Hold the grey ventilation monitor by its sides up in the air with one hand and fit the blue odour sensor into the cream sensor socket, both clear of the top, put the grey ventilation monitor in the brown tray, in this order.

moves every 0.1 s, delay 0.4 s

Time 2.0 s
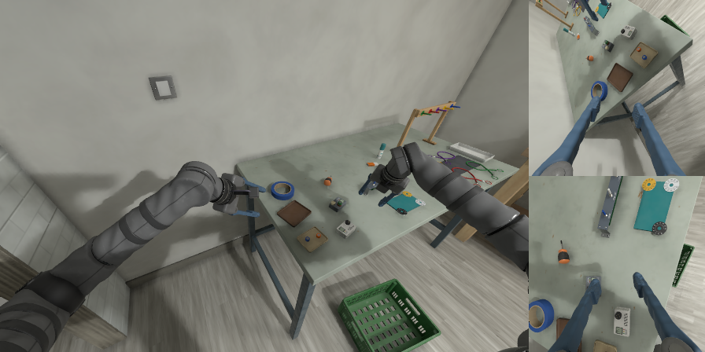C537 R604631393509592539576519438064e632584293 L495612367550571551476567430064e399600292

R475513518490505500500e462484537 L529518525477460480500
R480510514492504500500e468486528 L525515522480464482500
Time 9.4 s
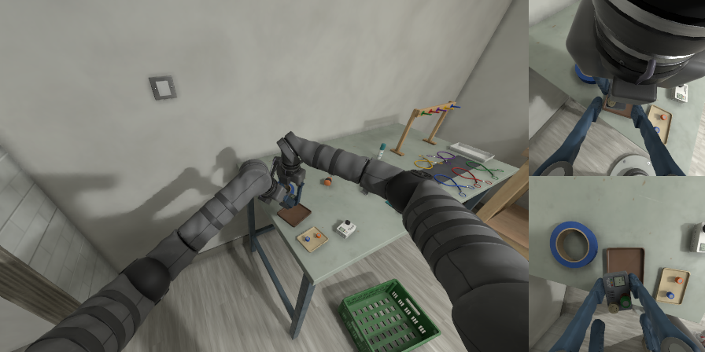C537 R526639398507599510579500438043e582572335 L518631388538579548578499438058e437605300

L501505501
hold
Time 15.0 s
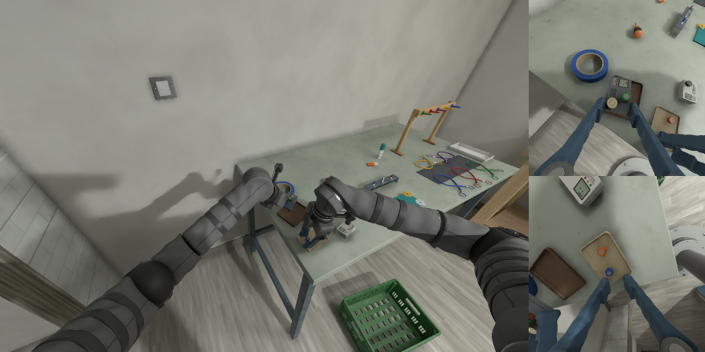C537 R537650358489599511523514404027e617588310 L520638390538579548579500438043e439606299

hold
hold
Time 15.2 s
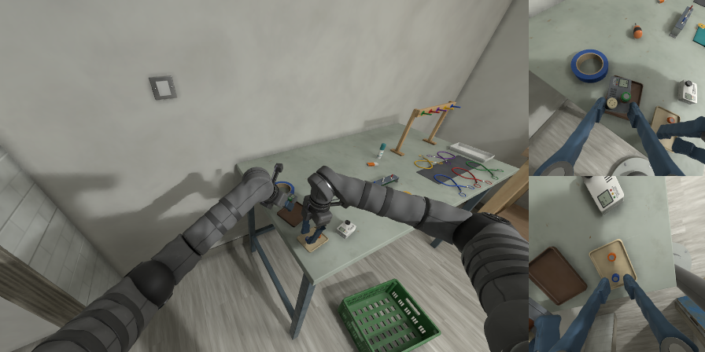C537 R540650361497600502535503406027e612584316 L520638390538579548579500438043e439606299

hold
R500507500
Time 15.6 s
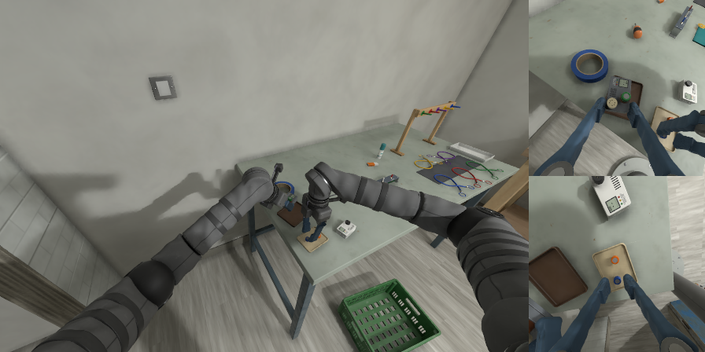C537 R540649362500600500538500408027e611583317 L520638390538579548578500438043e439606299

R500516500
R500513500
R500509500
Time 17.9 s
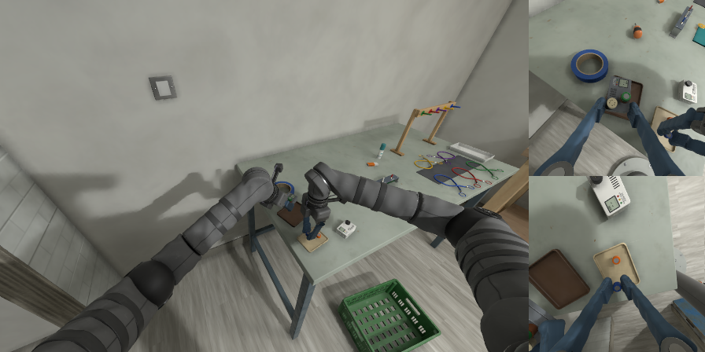C537 R540648364500600500533500406015e610584317 L520638390538579548579500438043e439606299

R484464548500520499500
R480469546500519500500
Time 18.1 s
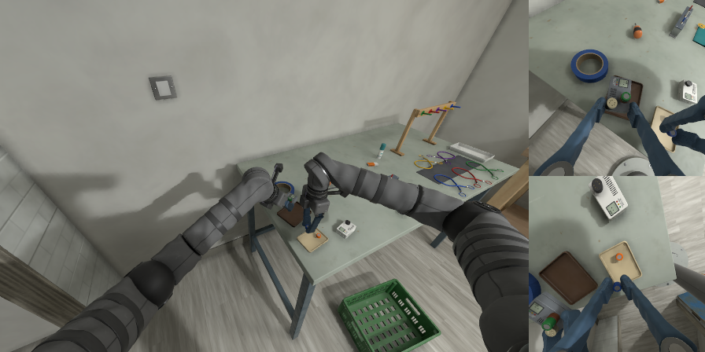C537 R539642367500600500525501403015e609581319 L520638390538579548579500438043e439606299

R475475541501519500500e460478524
R468485532501517500500
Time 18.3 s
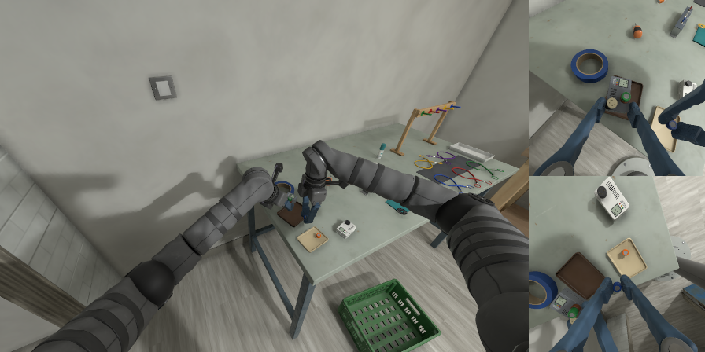C537 R537635373499600500515500401015e606578322 L520638390538579548579500438043e439606299

R464492523501516500500
R465498515501511500500
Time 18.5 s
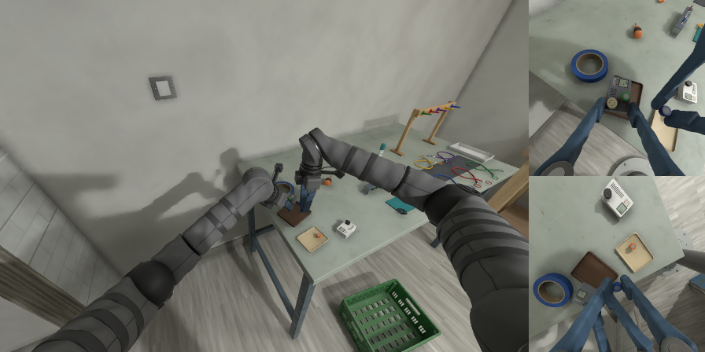C537 R535630380500600500504500400015e601575327 L520638390538579548579500438043e439606299

R472500510
R482501505e484496505
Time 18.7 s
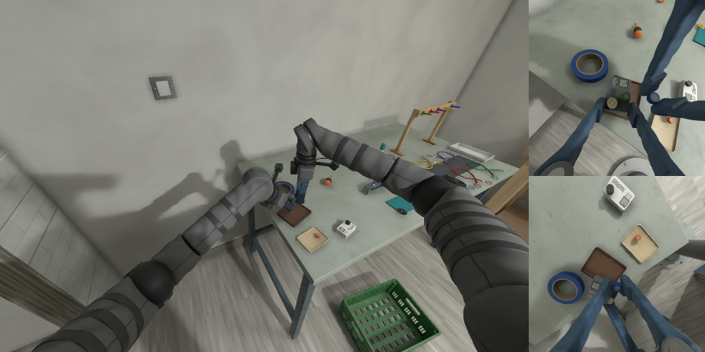C537 R531626386500600499494499400015e594572330 L520638390538579548579500438043e439606299

hold
hold
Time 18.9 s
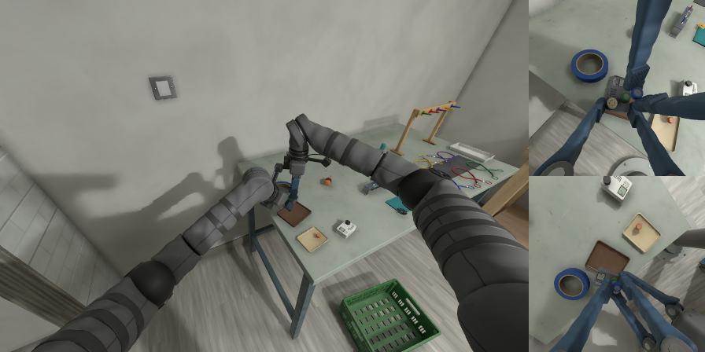C537 R525625390500600500486499401015e588570333 L520638390538579548579500438043e439606299

hold
hold
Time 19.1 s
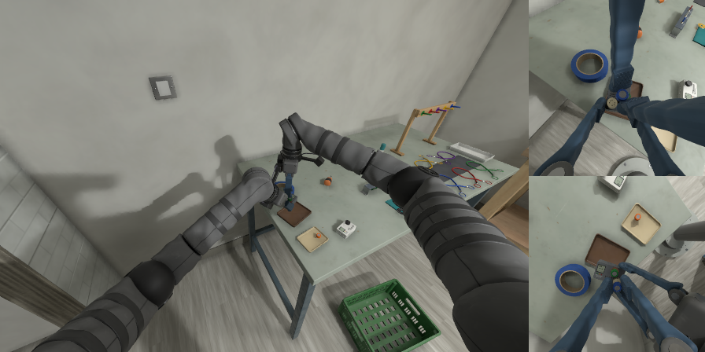C537 R521625391500600500483500402015e583569335 L520638390538579548579500438043e439606299

hold
hold
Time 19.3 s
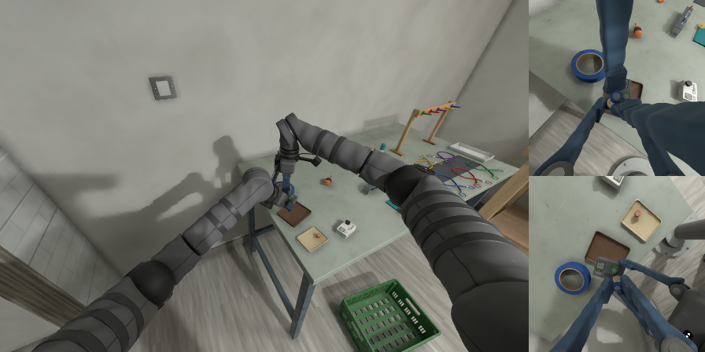C537 R519625392500600500482500402015e581569336 L520638390538579548579500438043e439606299

R500506501
R499511502
R499515502
R499515502
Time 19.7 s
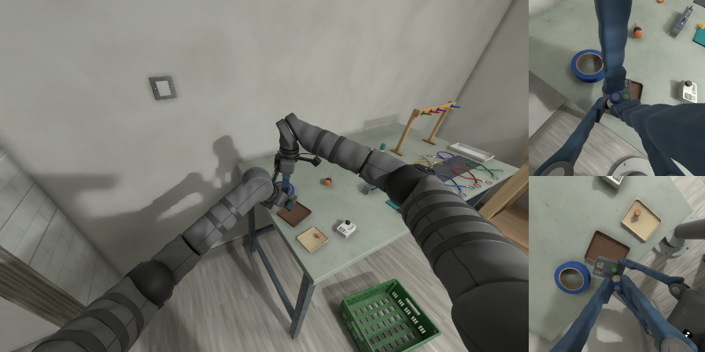C537 R519625392500600500482500402015e581569336 L520638390538579548579500438043e439606299

R499514501
R500512500
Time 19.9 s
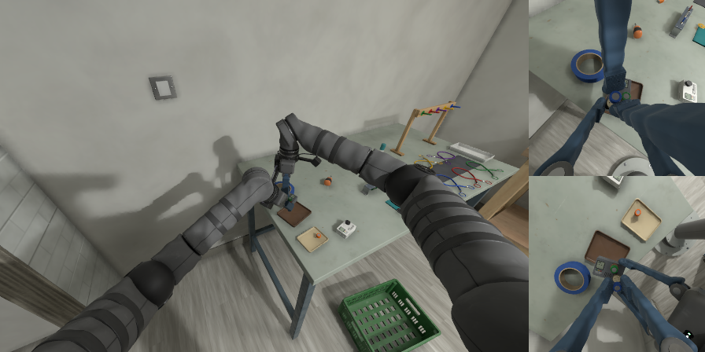C537 R519626392500600500482500402015e581569336 L520638390538579548579500438043e439606299

R500509500
R500506500
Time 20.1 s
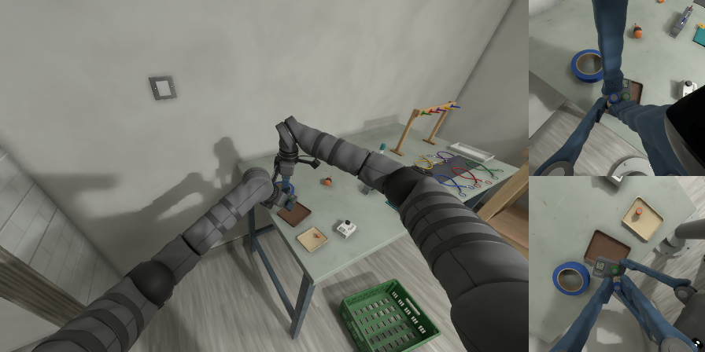C537 R519628392500600500482500402015e580570336 L520638390538579548579500438043e439606299

R500504500
hold
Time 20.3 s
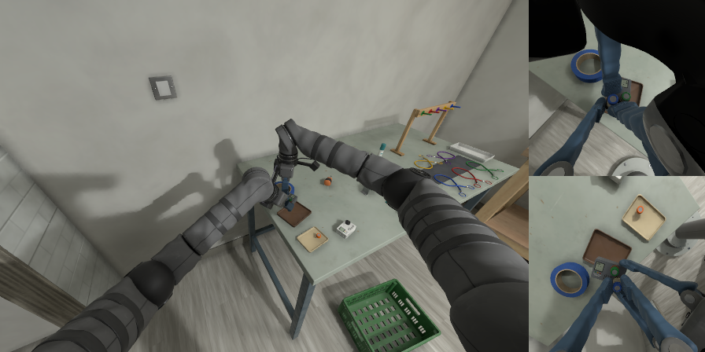C537 R519630392500600500482500402015e580571335 L520638390538579548579500438043e439606299

hold
hold
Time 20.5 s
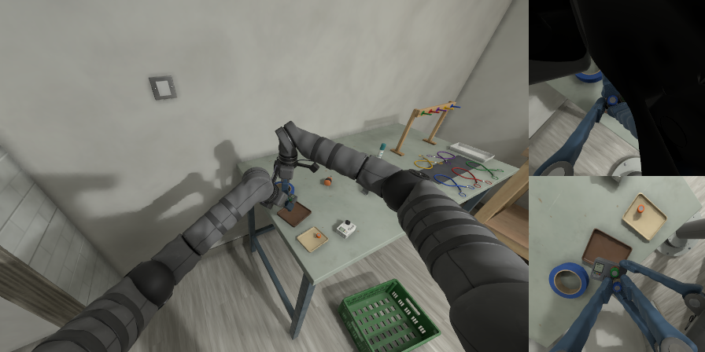C537 R519632392500600500482500402015e580572335 L520638390538579548579500438043e439606299

hold
hold
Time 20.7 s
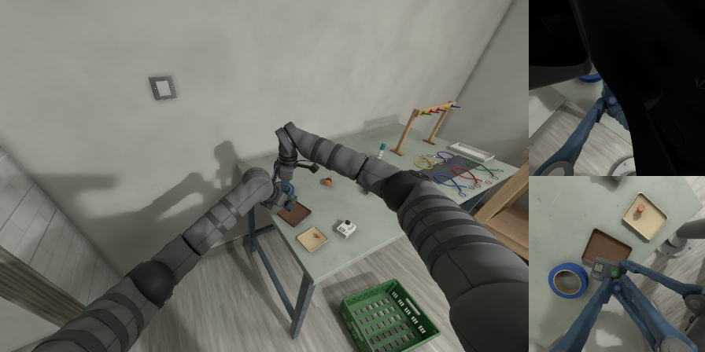C537 R519632392500600501482500402015e580572335 L519638390538579548578500438043e439606299

hold
R500502500
R500503500
hold
R500504500
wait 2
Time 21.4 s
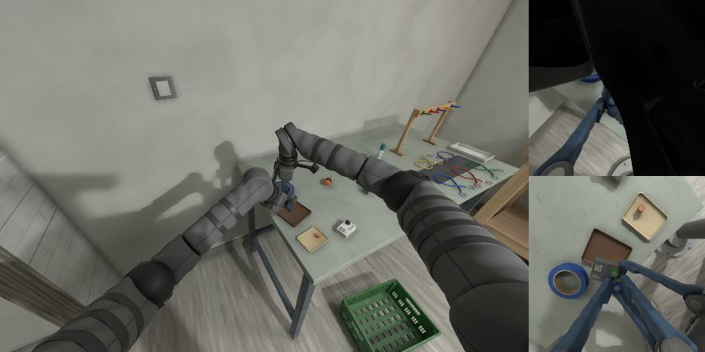C537 R519632392500600500482500402015e580573335 L520638390538579548579500438043e439606299

hold
hold
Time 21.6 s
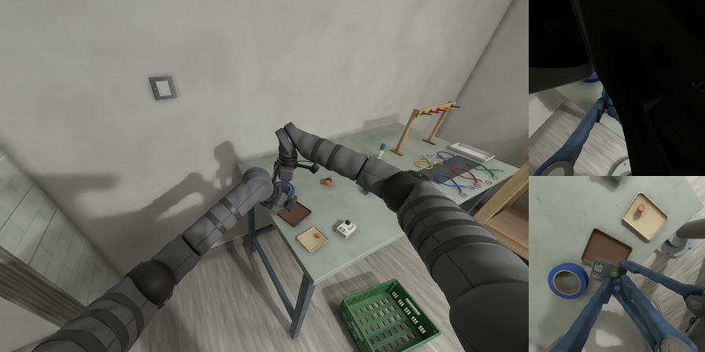C537 R519632392500600501482500402015e580573335 L520638390538579548579500438043e439606299

hold
hold
hold
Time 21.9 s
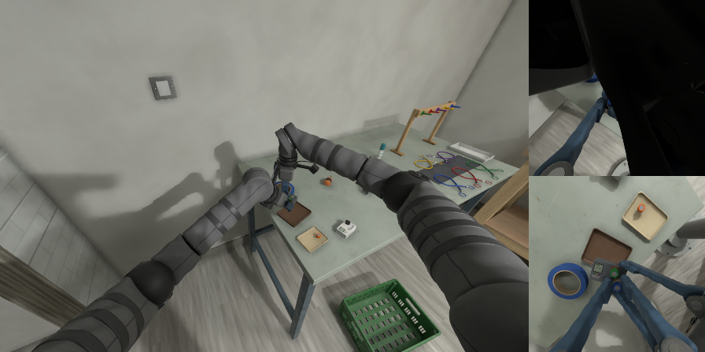C537 R519633392500600501482500402015e580573335 L520638390538579548579499438043e439606299

R500504500
R500506500
R500507500
R500509500
R500509500
R500510500
R501511500
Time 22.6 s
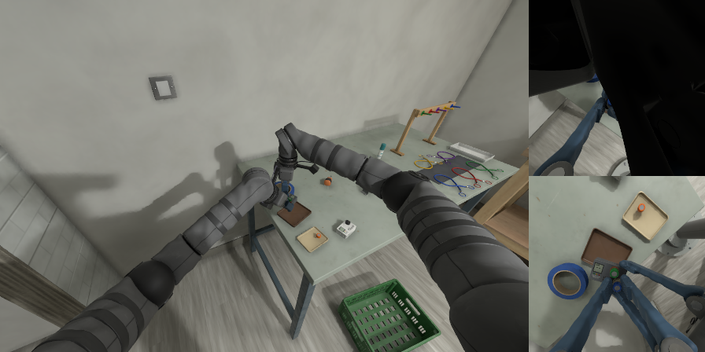C537 R519633392500600501482500402015e580573335 L519638390538579548579499438043e439606299

R501511500
R501510500
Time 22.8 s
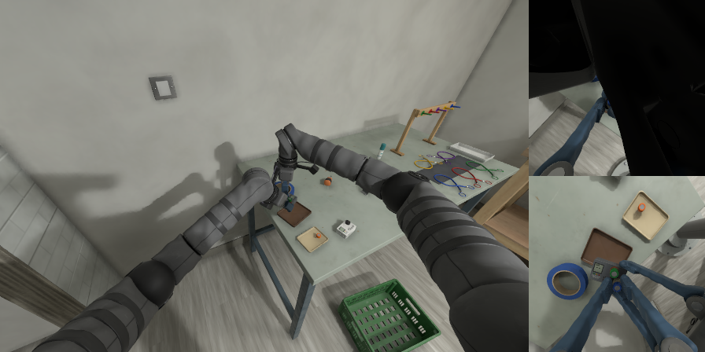C537 R519633392499600501482500402015e580573335 L519639390538579548579499438043e439606299

hold
hold
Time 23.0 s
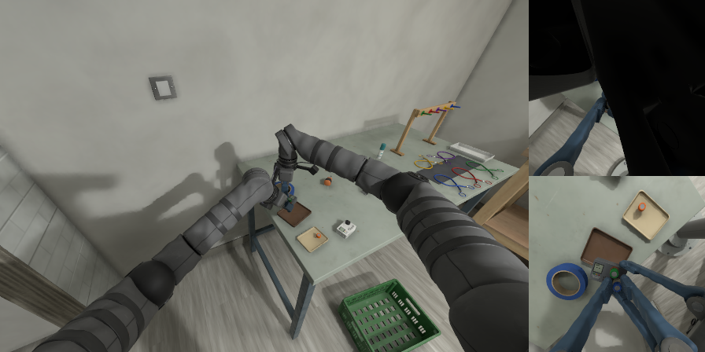C537 R519634392499600501482500402015e580573335 L519639390538579547579499438043e439606299

hold
hold
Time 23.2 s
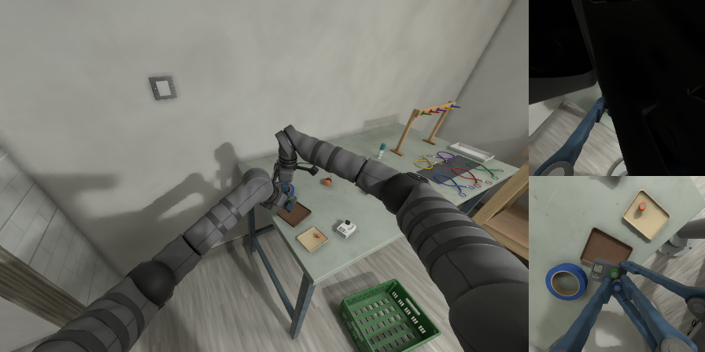C537 R519634393499600501483500402015e580574335 L519639390538580547579499438043e439606299

hold
hold
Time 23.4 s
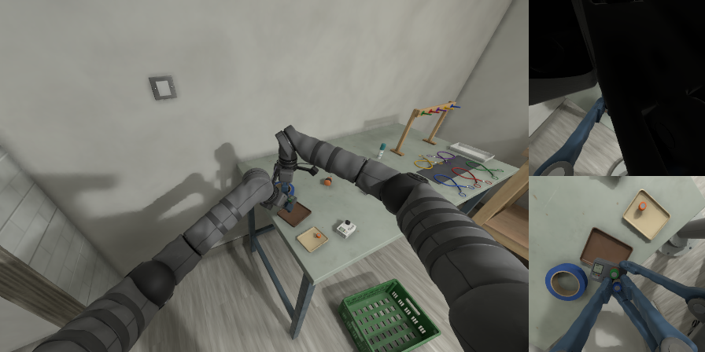C537 R519635393499600501483500402015e580574335 L519640390538580547579499438043e440606299

R501504500500499499500
R501502500
R500499500
R500497500
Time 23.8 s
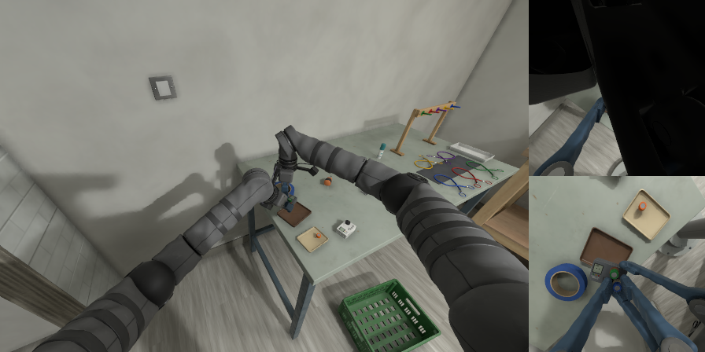C537 R519635393499600500482500402015e580574335 L519639390538579547579499438043e439606299

R500496500 L500496499501500500500
R500495500 L500497499
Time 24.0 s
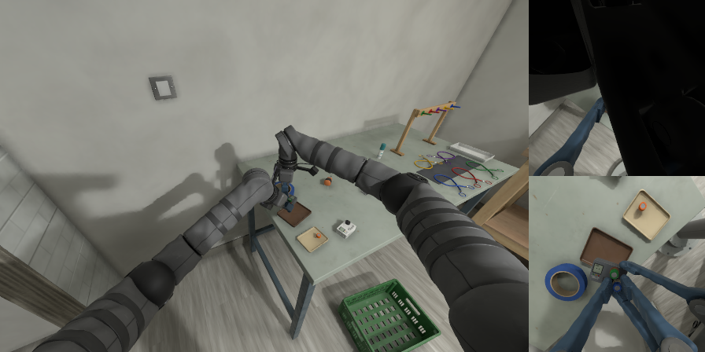C537 R519635393499600500483500401015e580574335 L519639390538579547579499438043e439606299

R500496500
hold
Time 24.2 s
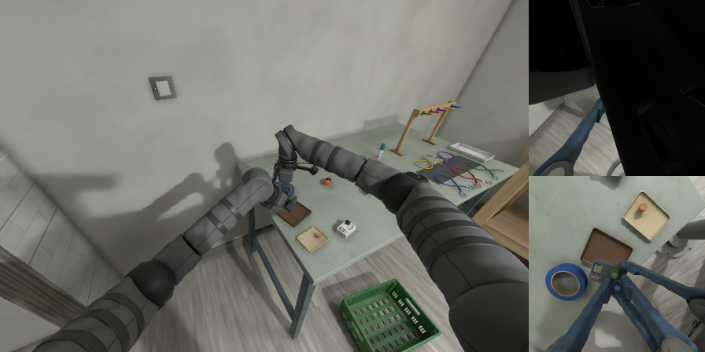C537 R519634393500600500483500401015e580574335 L520639390538579548579499438043e439606299

hold
hold
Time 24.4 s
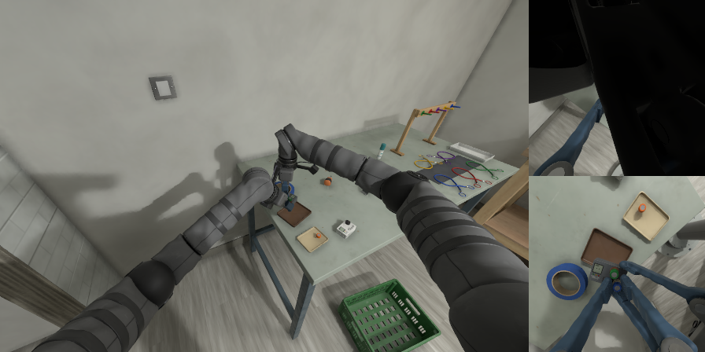C537 R519633392500600500483500401015e580573335 L520638390538579548579499438043e439606299

hold
hold
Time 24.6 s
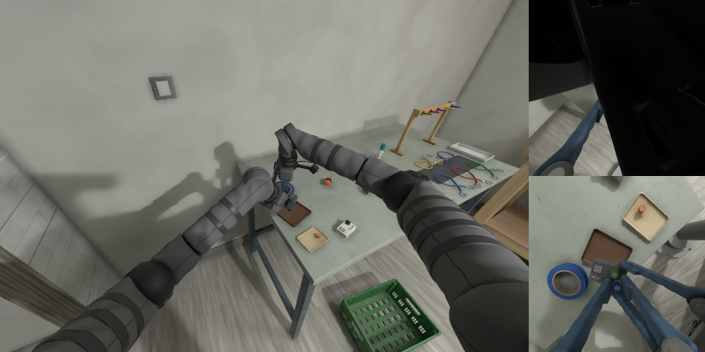C537 R519633392500600500483500401015e580573335 L520637390538579548579500438043e439606299

hold
R500499500500499500510
R500499501500499500507
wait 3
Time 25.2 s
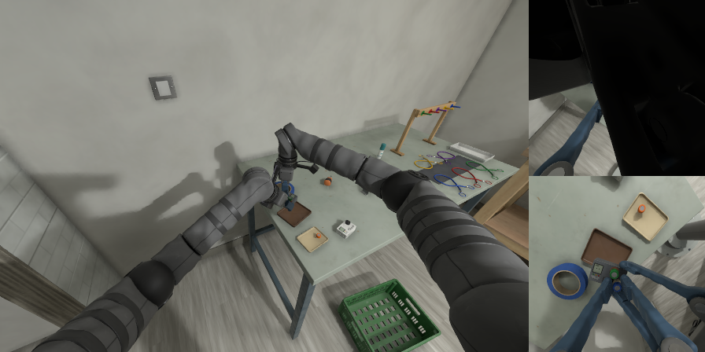C537 R519633392500600500483500401015e580573335 L520637390538579549579500438043e439606299

R500500499
R500497499
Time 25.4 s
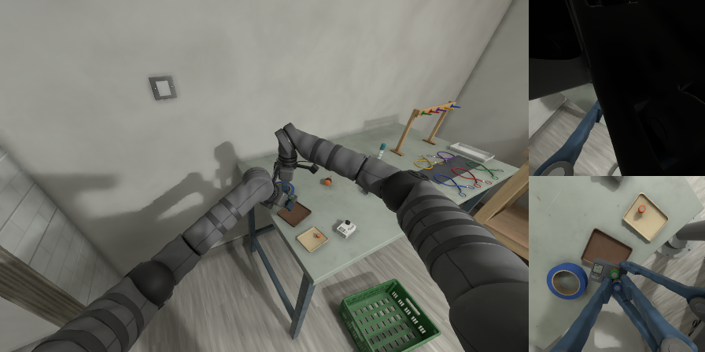C537 R519633392500600500484500401017e580573335 L520638390538579548579500438043e439606299

R500492499
R500483500
R500475500
R508474499501500503510
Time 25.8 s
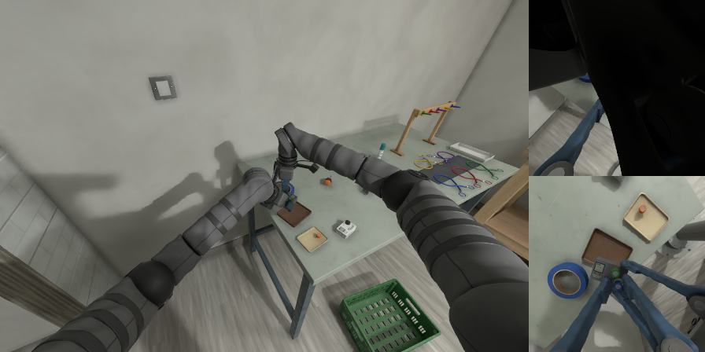C537 R519633393500600500484500401022e580572335 L520638390538579548579500438043e439606299

R523480496502501508500
R539487493503501514522
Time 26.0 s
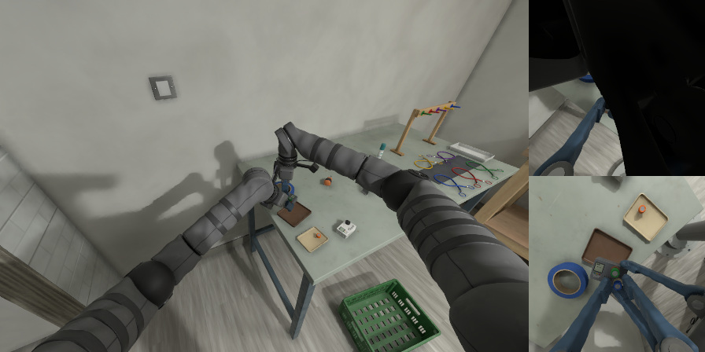C537 R519632392500600500484500401022e580572335 L520638390538579548579500438043e439606299

R552490491504501519500
R559491489505500522513
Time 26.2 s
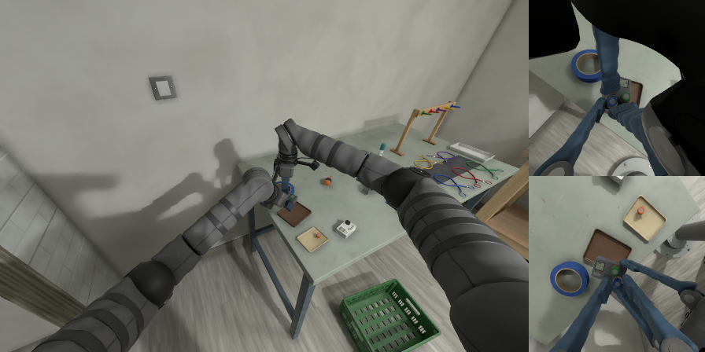C537 R519630392500600500484500401022e580570336 L520638390538579548579500438043e439606299

R562491489505500523500
R564491489505501523500 L507501503500496500500
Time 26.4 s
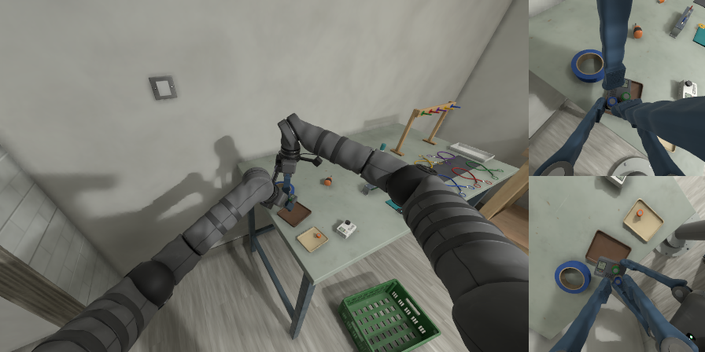C537 R521625392498600501484501401024e584569335 L520638390538579548579500438043e439606299

R564490489505501523500 L518502508500488500500
R559491489504501522500 L524509510500485500500
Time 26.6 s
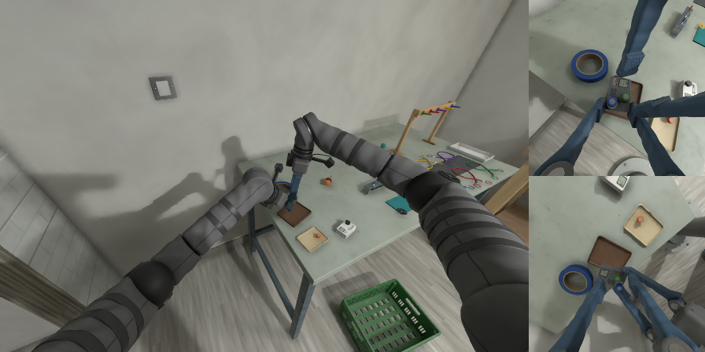C537 R526623391491600503483501401044e594571331 L520638390538579548579500438043e439606299

R551492491504500519500 L521519508500487500500
R536494494503500513500 L513526506500492500500
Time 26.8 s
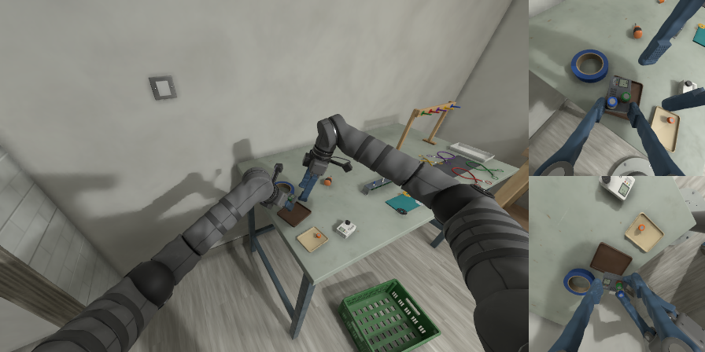C537 R538622389476597506483502401057e607574323 L520638390538579548579500438043e439606299

R521496497 L506527503500496500500
L503520501
